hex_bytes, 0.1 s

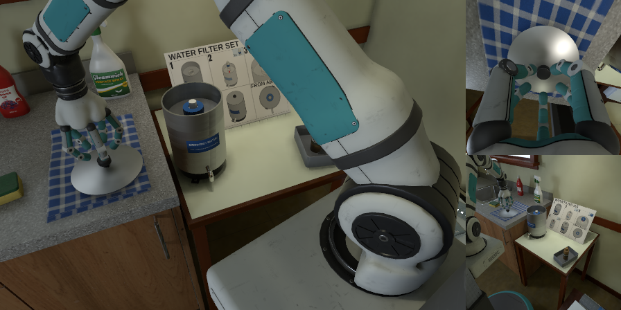R -333 488 549, 0 100 0, 95 0 -32, 48, tips 0 -32 147, 31 -10 147, 19 26 147, -19 26 146, -30 -10 147. Base. Camera 741, -2 69 72, 100 4 0

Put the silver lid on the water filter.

8027FC870800800800B1E800800800800800800800800800800800800800800800800800800
